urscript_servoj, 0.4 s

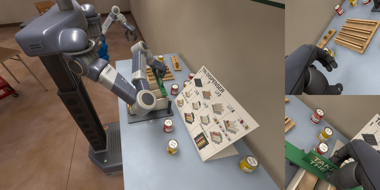R joints 29 59 -82 115 27 -99 70, 444 -55 184, 0 -1 -100, 100 1 0, 1, tips 15 38 124, 24 54 126, 7 54 126, -10 42 56, -22 42 51. L joints 100 52 -50 104 82 -103 -40, 330 439 240, 0 0 -100, -87 49 0, 34, tips 15 -22 125, 23 -71 125, 6 -71 126, -10 -40 66, -21 -39 60. Torso joints 672. Base. Camera 247 -748 720, 9 71 -69, 98 -17 -5
servoj([0.5022, 1.0317, -1.4319, 2.0050, 0.4720, -1.7243, 1.2159]) # right
rq_move(252) # right
set_thumb([0.015, 0.038, 0.124]) # right
set_index([0.024, 0.054, 0.126]) # right
set_middle([0.007, 0.054, 0.126]) # right
set_ring([-0.010, 0.042, 0.056]) # right
set_little([-0.022, 0.042, 0.051]) # right
servoj([1.7436, 0.9000, -0.8786, 1.8228, 1.4284, -1.8050, -0.6920]) # left
rq_move(165) # left
set_thumb([0.015, -0.022, 0.125]) # left
set_index([0.023, -0.071, 0.125]) # left
set_middle([0.006, -0.071, 0.126]) # left
set_ring([-0.010, -0.040, 0.066]) # left
set_little([-0.021, -0.039, 0.060]) # left
set_torso([0.672])
set_base([0.000, 0.000, 0.0000])

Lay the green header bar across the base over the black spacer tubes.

servoj([0.6392, 1.0353, -1.4426, 1.9709, 0.4934, -1.6156, 1.1128]) # right
rq_move(255) # right
set_thumb([0.017, 0.052, 0.119]) # right
set_index([0.022, 0.046, 0.123]) # right
set_middle([0.006, 0.047, 0.122]) # right
set_ring([-0.011, 0.042, 0.056]) # right
set_little([-0.021, 0.041, 0.052]) # right
servoj([1.7429, 0.9022, -0.8774, 1.8220, 1.4300, -1.8058, -0.6907]) # left
rq_move(164) # left
set_index([0.024, -0.071, 0.126]) # left
set_little([-0.021, -0.039, 0.059]) # left
set_base([0.000, 0.000, -0.0002])
